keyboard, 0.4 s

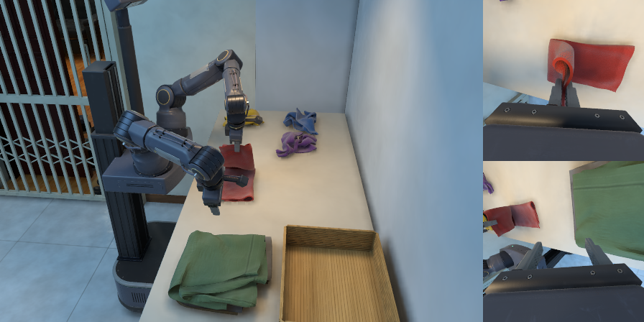R -81 730 982, 6 87 50, -9 50 -86, 80. L -28 811 1434, 1 97 26, -7 26 -96, 7. Base. Camera 973, -1 52 85, 100 1 0

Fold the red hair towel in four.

L> a3 f29 s51 i5 l1 x2
